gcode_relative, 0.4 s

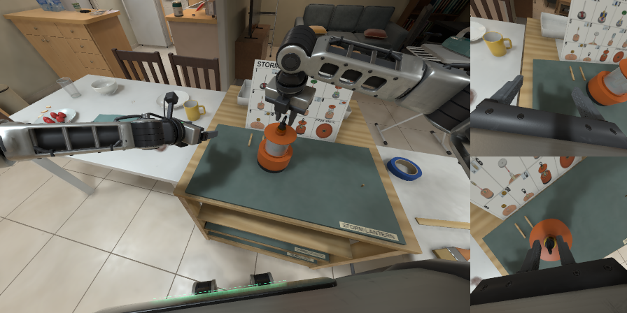R 493 -203 1023, 23 -21 -95, -67 -74 0, 32. L 537 63 969, 69 -45 -57, -54 -84 0, 97. Base. Head -6 51. Camera 116 -8 1326, 63 -7 -78, -11 -99 0

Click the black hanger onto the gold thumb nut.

T1 G91 G1 X-4.0 Y0.8 Z29.9 A-0.6 B-1.0 C1.5 S31.5
